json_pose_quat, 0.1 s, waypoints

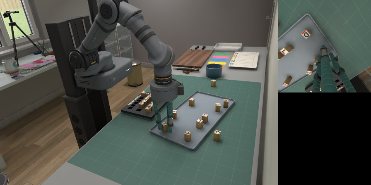R 498 -172 38, 0 0 -100, -9 -100 0, 37. Base. Camera 791 -808 546, -48 76 -44, 87 48 -11
{"arm": {"position": [0.498, -0.172, 0.038], "rotation": [0.002, 0.999, -0.044, 0.001], "gripper": 0.037}, "base": [0.000, 0.000, 0.000]}

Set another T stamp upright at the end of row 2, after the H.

{"arm": {"position": [0.498, -0.172, 0.035], "rotation": [0.002, 0.999, -0.048, 0.000], "gripper": 0.014}}
